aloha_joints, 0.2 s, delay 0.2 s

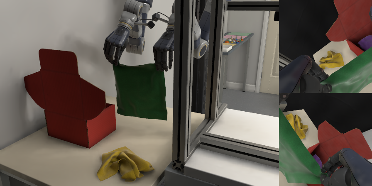R joints -4 28 -20 101 -12 -94 6, 521 -111 278, 4 -25 -97, 99 17 -1, 0, tips 15 44 123, 21 56 125, 4 56 125, -12 51 122, -27 53 109. L joints -44 30 39 102 -14 -88 -4, 521 92 276, -1 -9 -100, -100 6 0, 0, tips 14 -38 126, 21 -50 126, 4 -47 125, -12 -47 122, -28 -49 109. Torso joints 742. Base. Camera 1452 559 549, -81 -49 -34, -51 86 -3
[-0.759, 0.532, 0.682, 1.786, -0.236, -1.541, -0.071, 0.00, 0.014, -0.038, 0.126, 0.021, -0.050, 0.126, 0.004, -0.047, 0.125, -0.012, -0.047, 0.122, -0.028, -0.049, 0.109, -0.075, 0.486, -0.353, 1.765, -0.202, -1.640, 0.104, 0.00, 0.015, 0.044, 0.123, 0.021, 0.056, 0.125, 0.004, 0.056, 0.125, -0.012, 0.051, 0.122, -0.027, 0.053, 0.109, 0.742, 0.000, 0.000, 0.000]

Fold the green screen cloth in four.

[-0.804, 0.472, 0.725, 1.780, -0.214, -1.477, -0.055, 0.00, 0.016, -0.052, 0.121, 0.021, -0.044, 0.123, 0.004, -0.044, 0.124, -0.012, -0.047, 0.122, -0.028, -0.049, 0.109, -0.064, 0.417, -0.352, 1.769, -0.200, -1.570, 0.116, 0.00, 0.017, 0.050, 0.120, 0.021, 0.050, 0.123, 0.004, 0.054, 0.123, -0.012, 0.051, 0.122, -0.027, 0.053, 0.109, 0.741, 0.000, 0.000, 0.000]
